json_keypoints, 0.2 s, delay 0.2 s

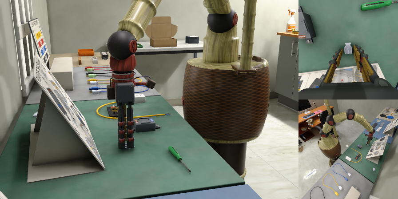R 442 577 33, 0 0 -100, -19 98 0, 41. Base. Camera 377 1470 419, -1 -96 -29, -100 1 -1
{"arm": {"points": [442.1, 576.3, 152.6, 448.2, 546.6, 32.5, 436.6, 606.9, 32.7]}, "base": [0.0, 0.0, 0.000]}

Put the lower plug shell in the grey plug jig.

{"arm": {"points": [441.5, 574.8, 137.8, 447.8, 545.9, 17.5, 436.2, 606.2, 18.1]}, "base": [0.0, -0.1, 0.000]}
